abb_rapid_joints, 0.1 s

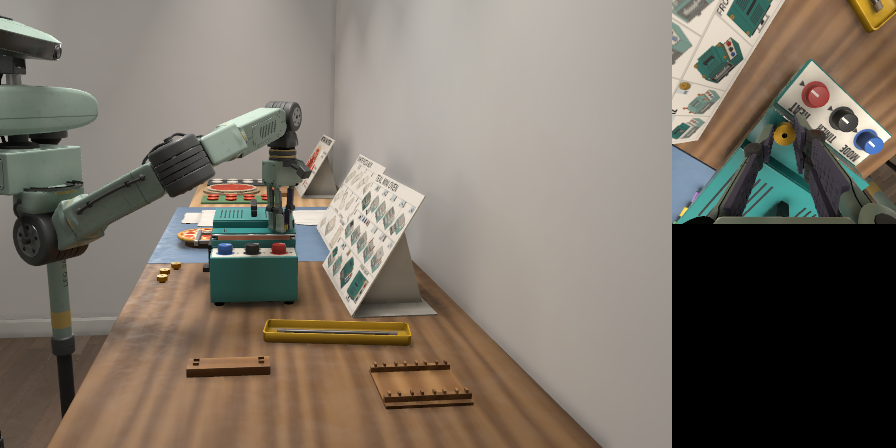R joints 9 116 -78 92 -64 101 112, 592 333 173, 0 0 -100, -40 -92 0, 24. Torso joints 617. Base. Camera 1199 -1028 473, -32 93 -20, 94 33 2
MoveAbsJ [9.0,115.7,-77.6,91.9,-63.6,100.5,111.7], vmax, fine, tool0;
g_MoveTo 24.1;
Set_torso [616.6];
Set_base [0.0,0.0,0.0];

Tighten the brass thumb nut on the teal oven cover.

MoveAbsJ [9.4,116.8,-78.6,92.1,-62.6,99.1,143.4], vmax, fine, tool0;
g_MoveTo 19.7;
Set_torso [618.0];
Set_base [0.1,-0.1,0.0];
